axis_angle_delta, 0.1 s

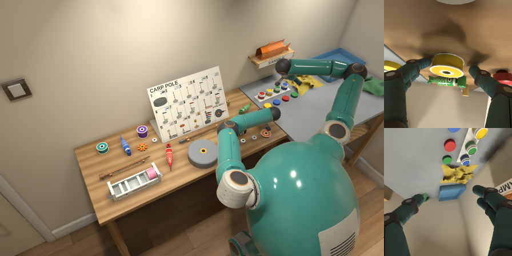R 522 -465 234, 23 -69 -69, 97 18 14, 84, tips 0 -49 145, 12 47 147, -12 57 147. L 532 -262 21, 63 -15 -76, 11 99 -11, 72, tips 0 44 146, 12 -35 147, -12 -56 147. Base. Camera -272 611 1151, 59 -34 -73, -50 -87 0

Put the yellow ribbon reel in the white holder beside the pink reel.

right gripper: 8.5; index: 0.0 0.1 0.1; middle: 0.0 0.0 0.0
left position: 0.0 0.0 0.0; rotation: -0.98 0.19 -0.01 0.1; gripper: 4.4; thumb: 0.0 -2.2 -0.3; index: 0.0 1.4 0.0; middle: 0.0 -0.1 0.0
